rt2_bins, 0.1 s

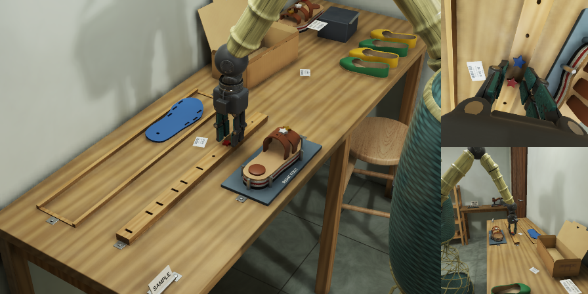R 685 -202 42, 0 0 -100, -99 12 0, 35. Base. Camera 41 1175 1080, 36 -73 -58, -90 -44 0

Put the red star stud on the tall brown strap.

0 128 128 128 128 128 128 185 128 128 128
